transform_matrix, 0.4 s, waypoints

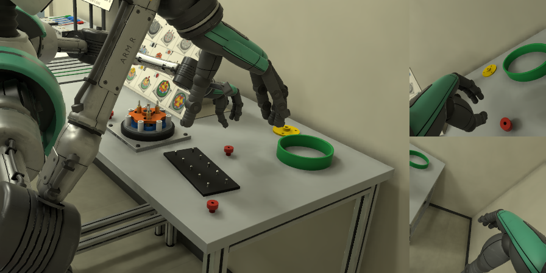R 343 -415 1213, 0 0 -100, 100 0 0, 96, tips 15 -12 123, 21 106 124, 4 106 125, -13 107 122, -28 104 102. L 599 173 945, 28 13 -95, -82 -48 -30, 22, tips 15 -27 124, 23 -65 125, 6 -65 125, -10 -40 66, -21 -39 59. Base. Camera 88 -1000 1469, 32 85 -41, 94 -32 7
right matrix: -0.001 1.000 0.000 0.343 1.000 0.001 0.000 -0.415 0.000 0.000 -1.000 1.213; gripper: 0.096; thumb: 0.015 -0.012 0.123; index: 0.021 0.106 0.124; middle: 0.004 0.106 0.125; ring: -0.013 0.107 0.122; little: -0.028 0.104 0.102
left matrix: 0.499 -0.822 0.276 0.599 -0.866 -0.484 0.126 0.173 0.030 -0.302 -0.953 0.945; gripper: 0.022; thumb: 0.015 -0.027 0.124; index: 0.023 -0.065 0.125; middle: 0.006 -0.065 0.125; ring: -0.010 -0.040 0.066; little: -0.021 -0.039 0.059
base: 0.000 0.000 0.000

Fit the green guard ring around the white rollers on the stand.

right matrix: -0.001 1.000 0.000 0.342 1.000 0.001 0.000 -0.415 0.000 0.000 -1.000 1.213
left matrix: 0.361 -0.851 0.382 0.677 -0.932 -0.337 0.130 0.111 0.018 -0.403 -0.915 0.930; gripper: 0.010; thumb: 0.015 -0.037 0.121; index: 0.023 -0.060 0.124; middle: 0.006 -0.059 0.123; ring: -0.010 -0.041 0.063; little: -0.021 -0.040 0.057
